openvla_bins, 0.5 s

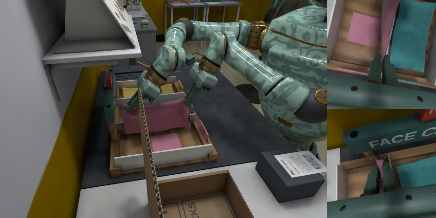R -112 -7 679, -65 69 32, -19 -56 81, 8. L 84 -30 706, -45 78 43, -19 -56 81, 5. Base. Camera 522, -1 -82 -57

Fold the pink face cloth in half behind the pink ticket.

128 128 127 128 128 128 10 128 128 128 128 128 128 10 128 128 128
